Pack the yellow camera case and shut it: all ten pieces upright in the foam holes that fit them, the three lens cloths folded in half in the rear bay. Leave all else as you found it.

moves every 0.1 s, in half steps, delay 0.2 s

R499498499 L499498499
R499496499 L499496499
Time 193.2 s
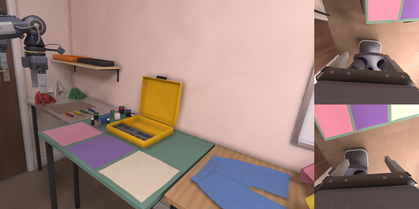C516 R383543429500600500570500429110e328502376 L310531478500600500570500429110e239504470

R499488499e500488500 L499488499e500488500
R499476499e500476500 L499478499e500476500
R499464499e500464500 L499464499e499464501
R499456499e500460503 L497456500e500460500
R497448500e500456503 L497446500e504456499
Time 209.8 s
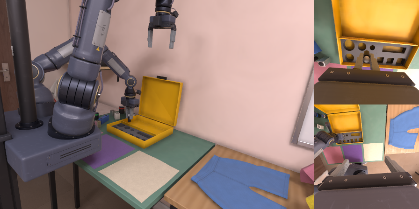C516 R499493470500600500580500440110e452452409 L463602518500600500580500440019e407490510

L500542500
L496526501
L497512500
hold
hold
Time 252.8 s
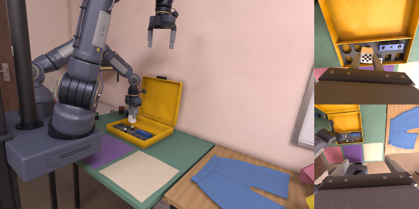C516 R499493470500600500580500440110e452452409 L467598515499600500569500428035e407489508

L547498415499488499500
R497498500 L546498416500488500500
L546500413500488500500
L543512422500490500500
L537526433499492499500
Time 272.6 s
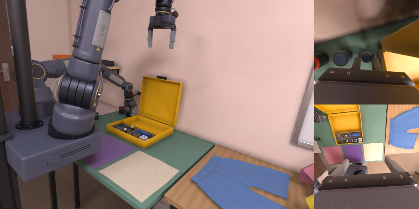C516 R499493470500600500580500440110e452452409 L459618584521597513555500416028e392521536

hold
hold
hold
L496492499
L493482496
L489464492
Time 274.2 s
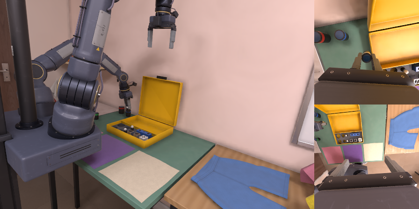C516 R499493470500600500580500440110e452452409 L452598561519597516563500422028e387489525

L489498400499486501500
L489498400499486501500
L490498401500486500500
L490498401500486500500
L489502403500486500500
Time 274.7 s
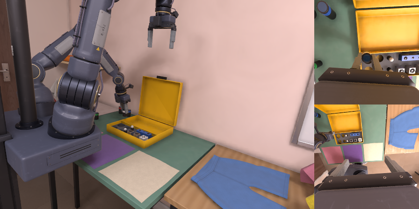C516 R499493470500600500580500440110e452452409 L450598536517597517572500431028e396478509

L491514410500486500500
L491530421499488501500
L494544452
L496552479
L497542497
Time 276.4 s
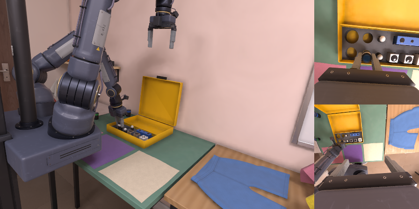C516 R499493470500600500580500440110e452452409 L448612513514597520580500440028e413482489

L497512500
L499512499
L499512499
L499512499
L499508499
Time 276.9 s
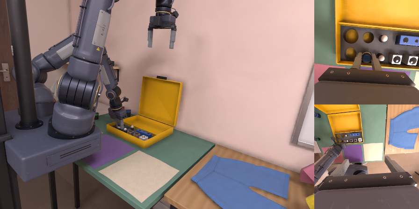C516 R499493470500600500580500440110e452452409 L448615513514597520580500440028e416485489

L499504499
hold
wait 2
L499500501500500500516
hold
hold
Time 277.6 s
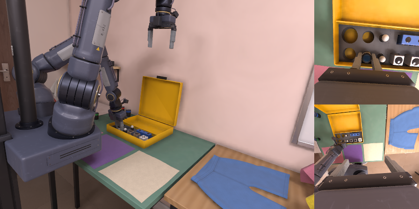C516 R499493470500600500580500440110e452452409 L448617513514597520580500440028e417486489

hold
hold
L497498497
hold
hold
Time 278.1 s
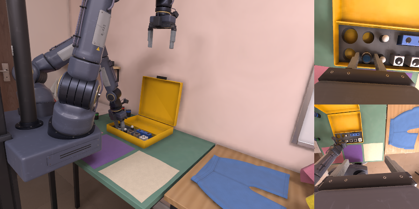C516 R499494470500600500580500440110e452452409 L448617513514597520580500440044e417486489

hold
L499492501
L497482500
L497464500
L496452501
L482448516499500501500
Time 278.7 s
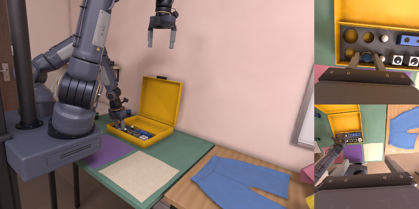C516 R499494470500600500580500440110e452452409 L448613513514597520580500440044e414483489

L464452534497500503500e434466559
L448468553494500503500e430478577
L438488563493498504500
L434498567492498506500
L434500567493500504500
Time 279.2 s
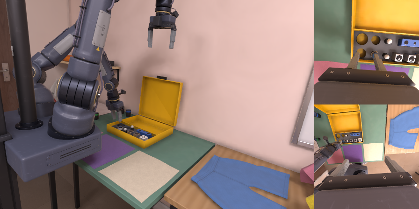C516 R499493470500600500580500440110e452452409 L439604522512598516580500440044e399476502

L433500566493500504500
L434500564494500506500
L434498567494500506500
L434500564493500504500
L436500566493500504500
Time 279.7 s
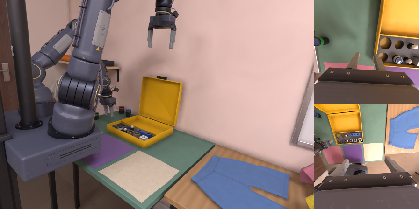C516 R499493470500600500580500440110e452452409 L422604539508599510580500440044e382478519

L433500566494500506500
L437498564494500506500
L437498564494498506500
L437500564493500504500
L436504563493500504500
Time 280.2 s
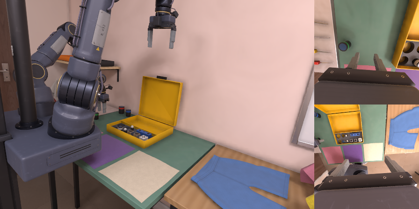C516 R499493470500600500580500440110e452452409 L405604556503600504580500440044e366482528

L444524554496500504500
L459546539497500503500
L476558521
L490552507
L500538500
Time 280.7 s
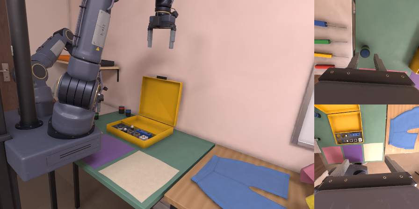C516 R499493470500600500580500440110e452452409 L393612568500600500580500440044e359491535

L500522497
L500510497
hold
hold
hold
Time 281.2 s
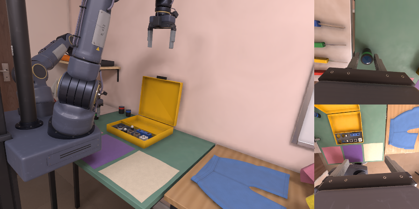C516 R499493470500600500580500440110e452452409 L393618568500600500580500440044e361495537

L500498500500500500496
hold
hold
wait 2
L499498499500500500496
hold
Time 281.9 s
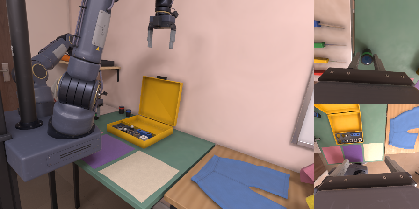C516 R499493470500600500580500440110e452452409 L393618569500600500580500440040e361495537

L500498497500500500496
hold
L500498497500500500496
hold
L499498499500500500496
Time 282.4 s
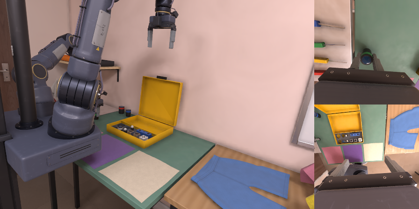C516 R499493470500600500580500440110e452452409 L393618568500600500580500440033e361495537

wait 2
L499490499
L499480499
L501464499
L503448497
L507430493e481460476
L515422487
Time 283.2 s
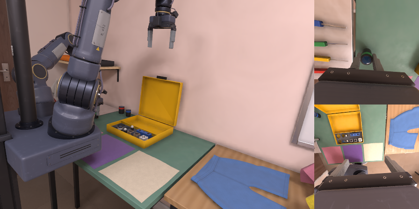C516 R499493470500600500580500440110e452452409 L393614569500600500580500440033e359491535

L536438471
L560460455
L573484445
L577492444
L576498443
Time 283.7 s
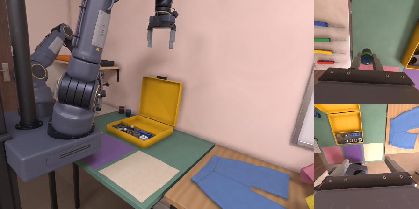C516 R499493470500600500580500440110e452452409 L402600562500600500580500440033e362482529

L574498444
L576500443
L579498443
L579498443
L576498443
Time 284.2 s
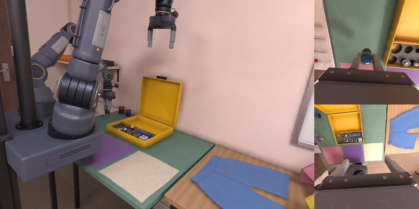C516 R499493470500600500580500440110e452452409 L422599548500600500580500440033e377482525

L574498444e554512482
L574498444e552514481
L574498444e553514477
L574500444e556518474
L570510448e556524477
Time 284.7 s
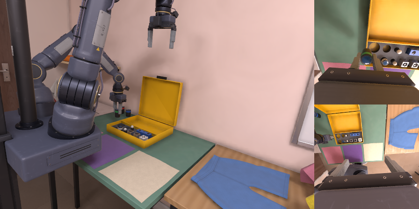C516 R499494470500600500580500440110e452452409 L442599534500600500580500440033e391484519

L560526455e555532481
L538540470e545536491
L515548487e531536500
L499538499e517528505
L497524500e510518504
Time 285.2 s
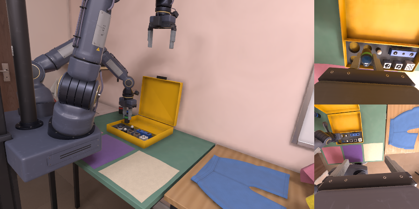C516 R499494470500600500580500440110e452452409 L457606524500600500580500440033e403492515

L497510500e506508503
Le503506503
hold
L499498499500498500500
hold
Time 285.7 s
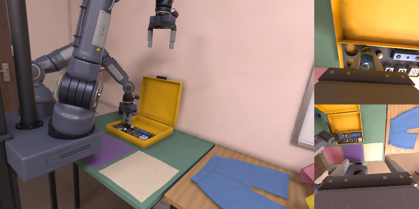C516 R499494470500600500580500440110e452452409 L457611524500600500580500440033e404494516

hold
L497500500
L497502500
L497506500
L499510499
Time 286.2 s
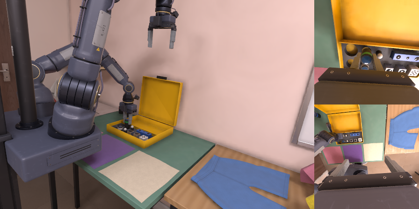C516 R499493470500600500580500440110e452452409 L457611524500600500580500441033e405494516

L499512499
L499512499
L497510500
L497512500
L497512500
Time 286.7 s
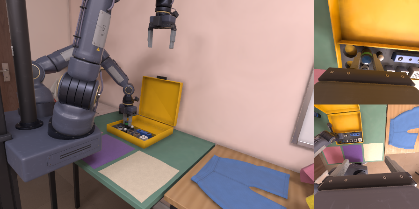C516 R499493470500600500580500440110e452452409 L457614524500600500580500441033e406496516

L499510499
L499506499
L499504499
hold
hold
